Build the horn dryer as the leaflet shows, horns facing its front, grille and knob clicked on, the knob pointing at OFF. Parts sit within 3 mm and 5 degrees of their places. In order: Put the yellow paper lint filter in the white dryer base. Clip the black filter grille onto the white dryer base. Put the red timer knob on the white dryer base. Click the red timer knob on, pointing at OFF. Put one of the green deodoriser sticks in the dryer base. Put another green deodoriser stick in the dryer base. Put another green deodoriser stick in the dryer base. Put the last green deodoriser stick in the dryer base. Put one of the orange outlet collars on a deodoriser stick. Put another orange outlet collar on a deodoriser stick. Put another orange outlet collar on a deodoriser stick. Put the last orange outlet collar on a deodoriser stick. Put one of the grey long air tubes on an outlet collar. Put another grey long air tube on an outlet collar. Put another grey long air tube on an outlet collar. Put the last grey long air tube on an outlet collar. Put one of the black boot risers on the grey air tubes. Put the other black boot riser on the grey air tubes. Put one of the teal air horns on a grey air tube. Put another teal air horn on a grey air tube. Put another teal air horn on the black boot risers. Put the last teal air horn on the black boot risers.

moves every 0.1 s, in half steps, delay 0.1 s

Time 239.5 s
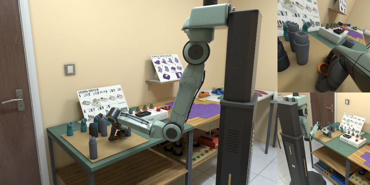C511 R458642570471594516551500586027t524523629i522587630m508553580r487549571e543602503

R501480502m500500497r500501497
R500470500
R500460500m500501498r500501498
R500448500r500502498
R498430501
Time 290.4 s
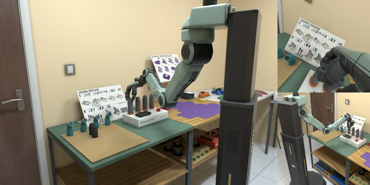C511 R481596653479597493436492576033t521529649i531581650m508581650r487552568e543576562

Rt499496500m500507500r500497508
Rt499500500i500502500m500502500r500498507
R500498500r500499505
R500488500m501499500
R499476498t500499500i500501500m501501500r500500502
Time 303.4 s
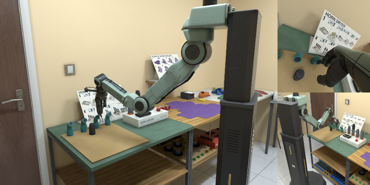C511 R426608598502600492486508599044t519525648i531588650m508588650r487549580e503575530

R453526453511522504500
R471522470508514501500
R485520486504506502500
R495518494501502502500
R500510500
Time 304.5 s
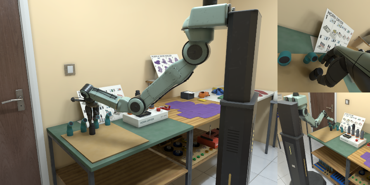C511 R416617589499600500501500600044t519525648i531588650m508588650r487549580e499573524

R503526500
R501530502500500500500t500501500i500499500m500499500
R500528500t500505500i500496500m500495500
R499518498t500508500i500492500m500492500
R500510500t500511500i500490500m500490500
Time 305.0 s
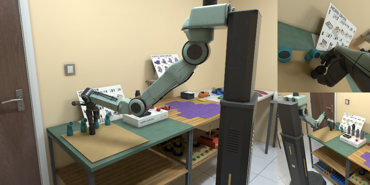C511 R417624588500600499501501600035t519529648i531584650m508583650r487549580e499574524

Rt500510500i500489500m500489500
Rt500499500i500496500m500499500
Rt500505499m500497499r500500499
Rt502518495i498494498m500493496r500500497
Rt503529491i498489496m499488495r500500496
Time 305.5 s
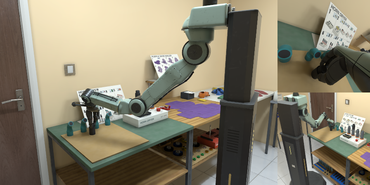C511 R417624589500600500501500600027t519532649i531577650m508579650r487549579e500574524

R502498499i498488496m499487495
R502492499t503528491i498486496m499484494r500500496
R500484500
R498482501t503526491r500500497
R503484503m500484493r500501497
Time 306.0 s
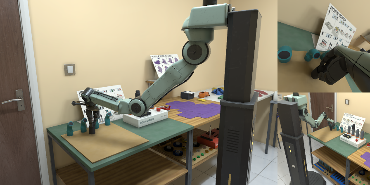C511 R417621589500600500501500600024t519535648i531578650m507579651r487549573e499574524

R515482514
R525476526502498499500r500501497
R540464539502496499500
R553454552500496500500r500501497
R560450559500496500500t503528491i498485495m500483493
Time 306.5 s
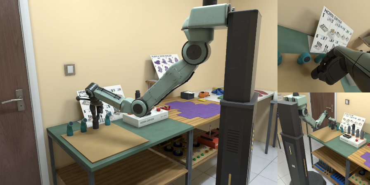C511 R426613597500600500498500600024t519535648i531578650m508579651r487550569e504577528

R561446561502494499500t503529490i498484495m500482492r499501498
R564446561r499501499
R564446561502496499500
R563446562502494499500
R561446561502494499500
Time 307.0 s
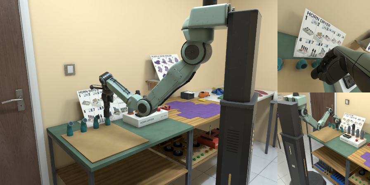C511 R442599613500600501494499600024t519535648i532577650m509579651r486551567e510578535

R561444561500496497500
R563446559500496497500
R564446561502496499500
R563446562503496500500
R563446562502494499500
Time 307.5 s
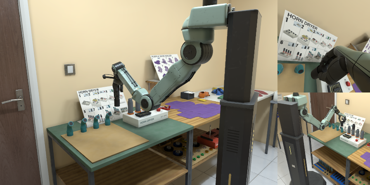C511 R461582632501600503489497599024t519535648i532577650m509579651r486552567e517574548

R563444562502494499500
R561444561502496499500
R561448558502496499500
R552456550502496499500
R540468539
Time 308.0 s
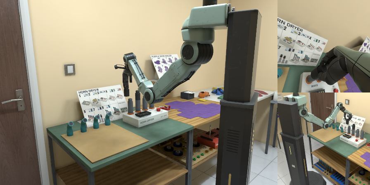C511 R477568648502600504484497599024t519535648i532577650m509579651r486552567e522566562

R525492526503498500500
R515516514
R507530505t505529490m499481491
R501534502
R500530500
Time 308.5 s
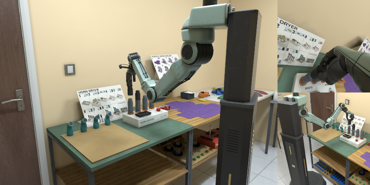C511 R482571652502600505483496598024t519535648i532577650m509579651r486552567e525567563

R500522500
R499510498
hold
hold
R500500500
hold
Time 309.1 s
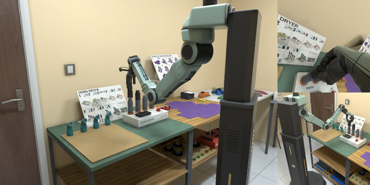C511 R481575652502600505483495598024t520535648i532577650m509579651r486552567e526569561

R500506497
R499512496
R499514496501500502500
R499518498
R500522500
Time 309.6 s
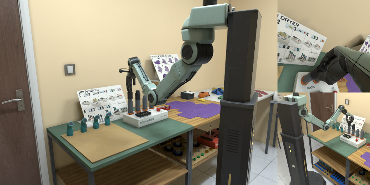C511 R481578651501600505483495598024t520535648i532577650m509579651r486552567e527571559

R500522500
R500520500
R500516500
R500508500
hold
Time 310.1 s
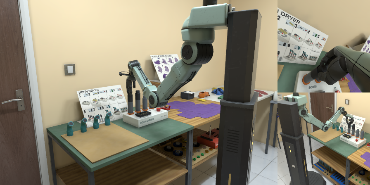C511 R481583652501600506483495598024t520535648i532577650m509579651r486552567e528573558

hold
Rt502515496i498492498m499490496
R499500498t499500500i500499500m500499500
R499498498t500499500i500501500m500501500
R500498500
Rt501500500i500501500m500502500
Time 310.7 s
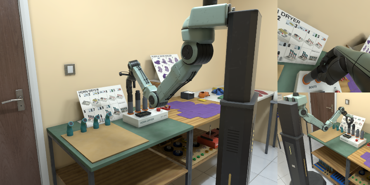C511 R481583651501600505483495598028t519533648i532579650m508580651r486552567e528573558

Rt501499500m500502500
Rt500495500i500505500m500505500r500500501
Rt500492500i499508499m500506499r500498505
Ri499507499r501497508
Rt500497500i499503500r501497508
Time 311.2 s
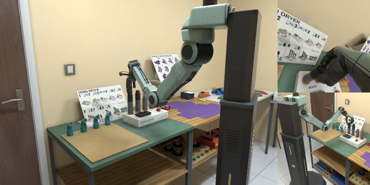C511 R481582652501600505483495598041t520526649i531586650m508586650r486549572e528573558

R500496500r500499507
R502486499t500501500i500499500
R499474498t500499500i500501500m500502500r500500503
R492464494502498499500t500495500i500505500m500505500
R484460485502496499500
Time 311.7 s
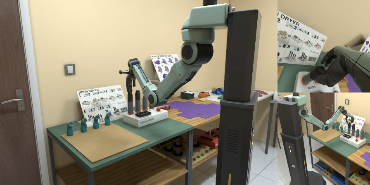C511 R480577651501600506482494598045t520524648i531588650m508589650r487548579e527571559

R466476471506488500500
R449500457508478501500t500499500
R433520442510472499500
R424528434513470499500
R419532432514468501500
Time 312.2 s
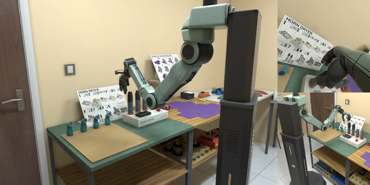C511 R467577640500599514465487593052t519521648i531591650m509592650r487548580e524575553

R419532432514468501500
R421530431514468501500
R421530431514468501500
R421532431513470502500
R419532432513470502500
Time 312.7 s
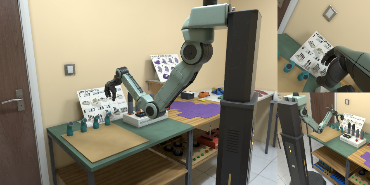C511 R445585621494596527439475575052t519521648i531592650m509592650r487548580e522584538

R421530434514468501500
R422532433513468499500
R422530433511468501500
R419530432513468502500
R421532434513468502500
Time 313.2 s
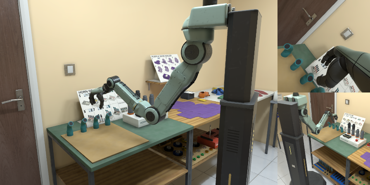C511 R419594601483592536418467547052t519521648i531592650m509592650r487548580e520588526

R422532433513468502500
R422530433513468502500
R421530434514468501500
R423528437514470501500
R429526443511472504500
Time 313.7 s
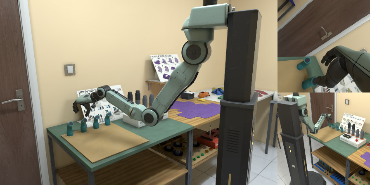C511 R399602584473587541409463519052t519521648i531592650m509592650r487548580e517588522

R446524457508476503500
R462520472507484502500
R476516491503492500500
R487514503
R497510505
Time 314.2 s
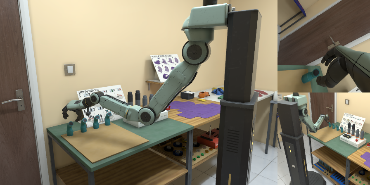C511 R387608576466584542408462502052t519521648i531592650m509592650r487548580e512586520

hold
hold
hold
R495506504501498502500
R492514509
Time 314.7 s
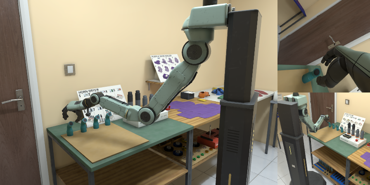C511 R386609576465584542408461501052t519521648i531592650m509592650r487548580e512585521

R491522514500498500500
R488526516
R488530516
R488532516
R488532516
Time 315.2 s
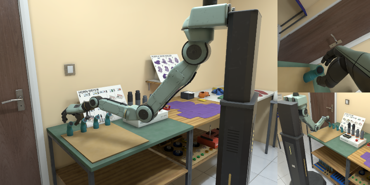C511 R383617581465584542408461500052t519521648i531592650m509592650r487548580e509582523

R486528515t500502500i500498500m500498500
R491524511t500505500i500494500m500494500
R494516508t500509500i500491500m500491500
R498508504t500511500i500490500m500490500
Rt500510500i500489500m500489500
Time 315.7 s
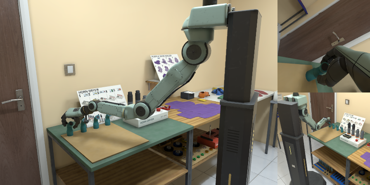C511 R381623584465584542408461500035t520529649i531583650m508583650r487548580e506579525

Rt500510500i500494500m500495500
Rt500501500i500499500m500494500
Rt500504499i499496499m500497499
Rt501513496i499491497m499493497r500501497
R500500500t502518495i499490497m499492496r500500496
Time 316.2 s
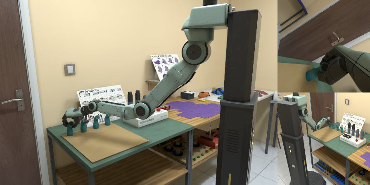C511 R381622584465584542408461500026t519533649i531578650m508577650r487548579e506579525

R500492500t502517495
R500480500t502518495i498489497m500491497r500500497
R500472500t502518495r500500497
R500468500t502519495r500500497
R500458500r500501497
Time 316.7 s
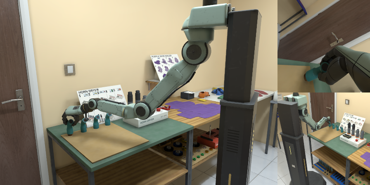C511 R381617584465584542408461500025t520533648i531578650m508577650r487548573e506579525

R500446500t502520494i498488497r500501497
R500426500t502521494m499491496r500501497
R501406502r500501497
R508394506t502522493i498487496m500490496
R518396514t502525492i498486496m500489496r500501498
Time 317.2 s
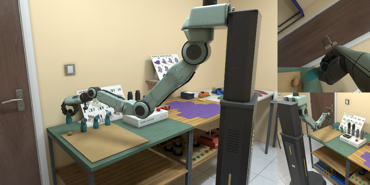C511 R382595584465584542408461500024t519534648i531578650m508576649r487550569e505578526

R535410528r500502498
R555426542
R573448553
R584466559
R587476562
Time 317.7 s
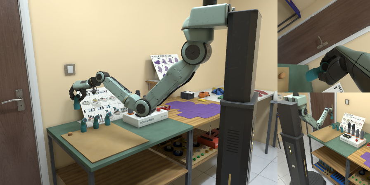C511 R396578594465584542408461500024t519534648i531578650m508577650r487552567e508578532

R588478564
R588480564
R588480564
R588480564
R588480564
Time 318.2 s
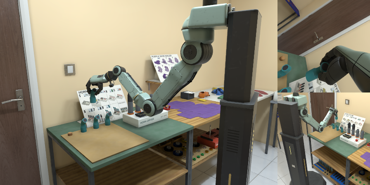C511 R422571613464584542408461500024t519534648i531578650m508577650r487552567e521581542

R588478564499498498500
R587478562
R588478564
R588478564
R588478561
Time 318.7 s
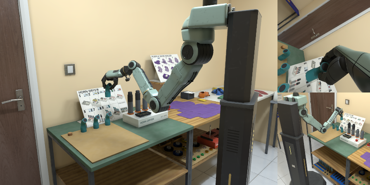C511 R444565629464584541408461499024t519534648i531578650m508577650r487552567e529579551

R588478561
R587478562500500500500
R587478562
R587478562
R587478562
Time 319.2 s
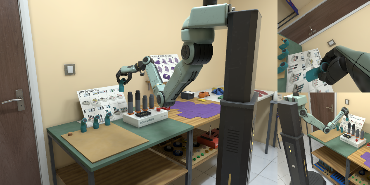C511 R471558648464584541408461499024t519534648i531578650m508577650r487552567e543573565

R587478562
R588478561
R587478560
R587478560502500499500
R587478562
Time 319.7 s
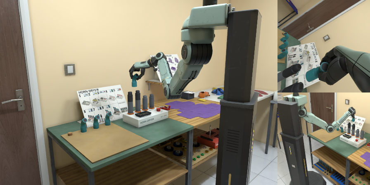C511 R493553664464584541408461499024t519534648i531578650m508577650r487552567e553565574

R587476562
R587476560t504524492i498485495
R586480558500500500500
R579490556
R570504550
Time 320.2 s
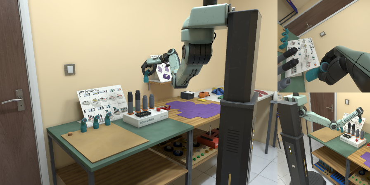C511 R520547682463584541408461498024t520534648i532577650m508576650r487552567e568547587

R551532537
R534560523
R514582509
R504588502
R500572500
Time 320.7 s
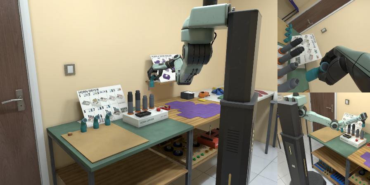C511 R528565688464584541408461498024t520534648i532577650m508576650r487552567e572547587

R500550500
R499532498
R500522497
R500512500
R500502500
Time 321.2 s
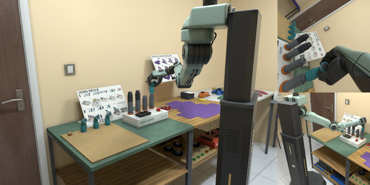C511 R528574688464584541408461498024t520534648i532577650m508576650r487552567e572550585

hold
hold
R500506500500498500500
R498514501501496502500
R498516501
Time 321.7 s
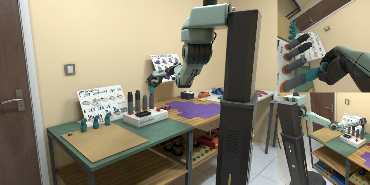C511 R528575688463583541408461497024t520534648i532577650m508576650r487552567e572549586

R497518500
R499522498
R500524500
R500520500
R500514500
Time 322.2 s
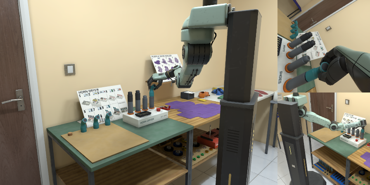C511 R527580688463583541408460497024t520534648i532577650m508576650r487552567e572550585

R500508500
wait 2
R500504500
Rt502518495i497488497m500492497
Rt501506499i499496499m500497499
R500502500t500499500i501500500m500501500
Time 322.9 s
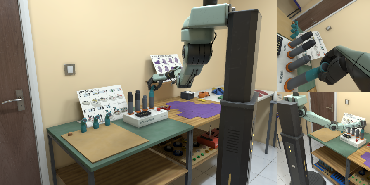C511 R527581688462583541408460497024t520534648i531578650m508577650r487552567e572550585

R500500500i501500500
Ri500501500m500501500
Rt500499500
Rt500497500i499503500m500503500
Rt500493500i499508499m500508499r500498504
Rt500490500i499511499m500512499r500497507
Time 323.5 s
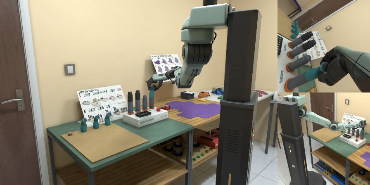C511 R527581688463583541408460497031t519530648i532581651m508580650r487552567e572550585

Rm500510500r500497509
Rt500496500r500498507
R499496498r500499505
R503488495r500500503
R511478488r500500502
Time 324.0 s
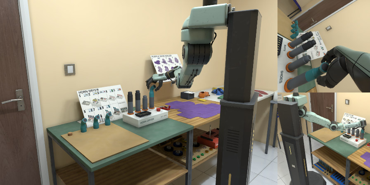C511 R527581688463583541408460497050t519522648i531591650m508591650r487548578e572550585

R520456477
R525440465t500499500r500500501
R516436454
R501444446
R474468443
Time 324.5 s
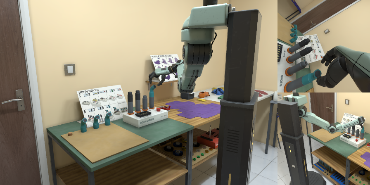C511 R532567679463583542408461497051t519521648i531591650m508591650r487548580e575557581

R449492441
R427512441
R414526442497500500500
R412530442
R413530443
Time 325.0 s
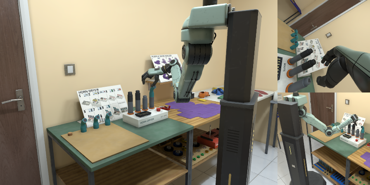C511 R515568663464584541408461498051t519521648i531591650m508591650r487548580e567571571

R414532442
R414530442
R413530443500502500500
R413530443
R414530442
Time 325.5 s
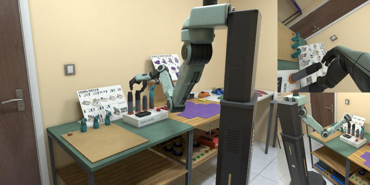C511 R491577647464584541408461499051t519521648i531591650m508591650r487548580e555582558

R414530442
R414530442
R414530442
R414530442498502501500
R414530442
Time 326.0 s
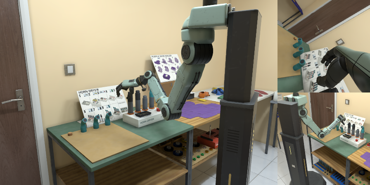C511 R467585631465584541408461499051t519521648i531591650m508591650r487548580e546589545

R413530443
R414530442
R414530442501502502500
R416530443
R414530442
